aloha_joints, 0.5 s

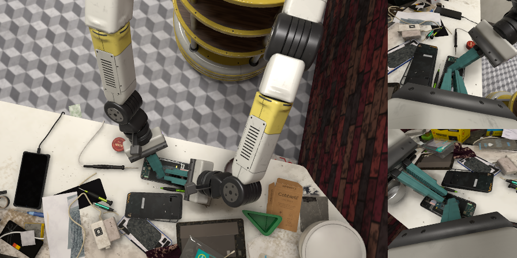R joints 13 61 4 85 88 21 47, 810 -129 22, 57 42 -70, 60 -80 0, 0. L joints -7 82 -11 35 51 67 76, 812 -96 48, 3 -70 -72, -100 -4 0, 8. Camera 778 -36 1047, -11 -2 -99, -21 98 0
[-0.130, 1.438, -0.198, 0.606, 0.893, 1.163, 1.319, 0.07, 0.228, 1.066, 0.078, 1.491, 1.534, 0.366, 0.819, 0.00]

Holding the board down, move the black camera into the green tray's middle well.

[-0.112, 1.295, -0.235, 0.844, 0.980, 1.053, 1.282, 0.05, 0.225, 1.075, 0.074, 1.486, 1.528, 0.363, 0.825, 0.00]
